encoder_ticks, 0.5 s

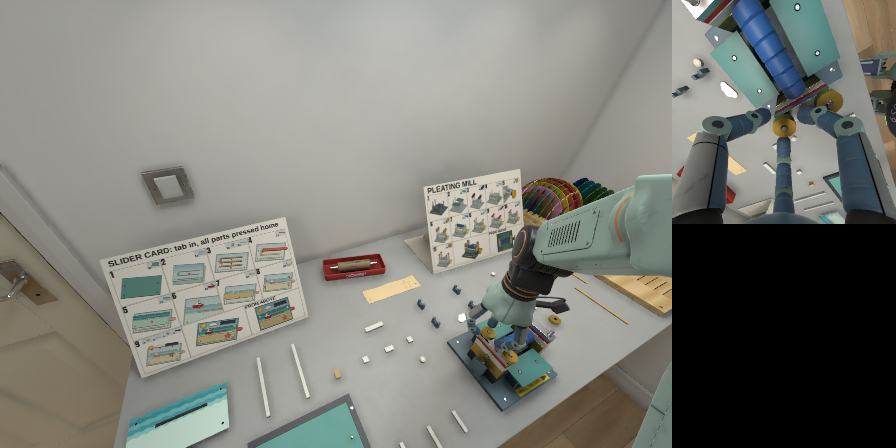R joints 27 8 119 6 44 -166, 340 -175 128, 1 0 -100, -71 70 -1, 36, tips 0 -26 146, 22 13 146, -23 13 146. Torso joints 227. Base. Camera 61 202 668, 79 -8 -60, -10 -100 0
2353,2134,3402,2120,2554,157,36,0,-26,146,22,13,146,-23,13,146,227,0,0,2048

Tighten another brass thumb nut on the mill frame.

2353,2135,3402,2120,2553,163,26,0,-21,147,18,10,147,-18,11,146,227,0,0,2048
